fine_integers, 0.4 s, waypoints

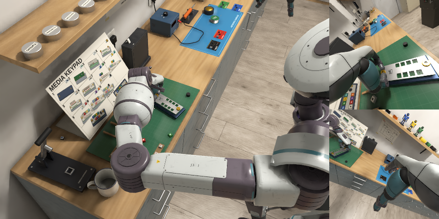R 327 -561 405, 0 0 -100, 100 -9 0, 119, tips 21 -14 152, 30 130 154, 6 130 155. L 711 -165 41, 0 0 -100, -8 100 0, 2, tips 25 -41 133, 27 -73 135, 9 -55 86. Camera 262 696 1097, 27 -58 -77, -90 -43 1
32661,-56093,40495,23199,21168,34,11900,2132,-1360,15190,2993,12959,15360,576,13026,15451,71114,-16468,4072,-1268,31353,59,248,2455,-4106,13284,2697,-7320,13513,876,-5469,8561

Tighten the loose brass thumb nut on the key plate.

32683,-56109,40478,23204,21171,41,11900,2124,-1353,15192,2996,12954,15362,572,13023,15453,70936,-16742,4080,7799,30456,60,0,2479,-4588,13111,2770,-6873,13325,868,-5473,7981
